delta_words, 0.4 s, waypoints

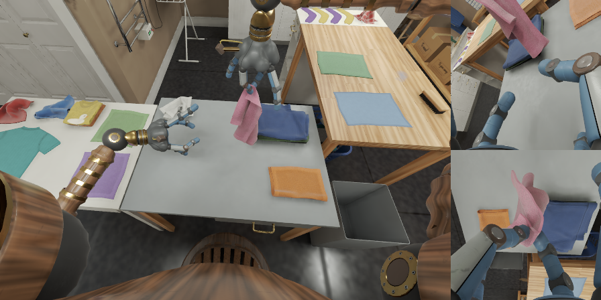R 93 449 531, 0 100 -1, 73 1 68, 0, tips 0 -4 177, 116 0 177, 9 14 178, -115 0 177. L -135 625 470, 90 30 33, 34 0 -94, 55, tips 0 37 179, 143 0 160, 0 -38 179, -144 0 159. Base. Head 5 58. Camera 1673, 0 85 53, 100 0 0

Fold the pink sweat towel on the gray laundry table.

R near 2 cw 8t500530477i500500500m491457464r500500500 L right 4 up 2 near 1 tipaway 1 tipright 2 close 1t500500500i503500497m500500500r498500498 B500500500 E500500
